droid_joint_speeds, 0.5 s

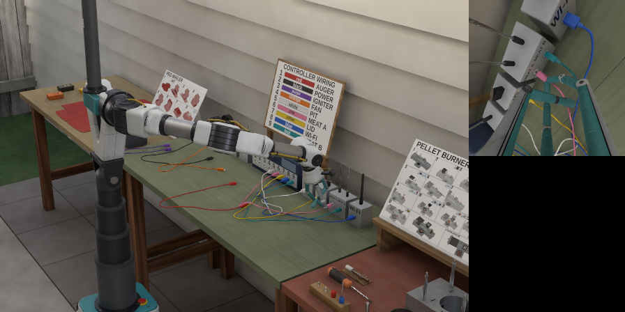R joints 92 62 -116 62 -74 44 -8, 692 -503 48, 42 3 -91, -90 -6 -42, 31, tips 0 53 154, 5 3 198, -6 4 198. Torso joints 415. Base. Camera -840 -2488 1330, 45 80 -40, 87 -50 0

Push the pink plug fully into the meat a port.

[0.01, -0.09, -0.06, -0.13, 0.12, 0.00, -0.08, 0.88, 0.000, 0.000, 0.000, 0.014, -0.007, 0.003, -0.010, -0.006, 0.005, -0.001, 0.000, 0.000, 0.000]
